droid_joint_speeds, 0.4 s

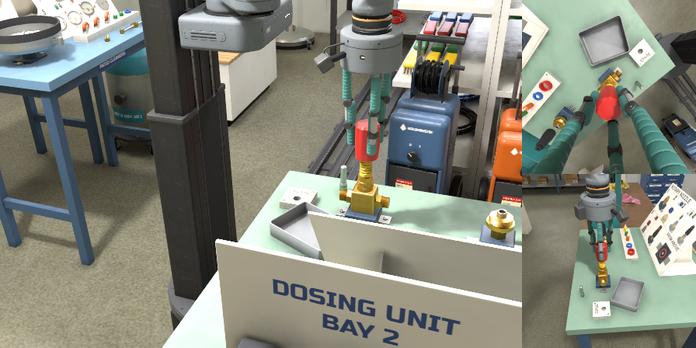R joints 46 -5 41 86 -16 62 -146, 490 -393 167, 1 0 -100, -100 4 -1, 41. Torso joints 853. Camera 694 -1343 654, -35 80 -50, 93 37 -5

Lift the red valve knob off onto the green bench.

[-0.18, 0.02, 0.18, -0.38, -0.08, 0.25, 0.41, 0.75, 0.000]
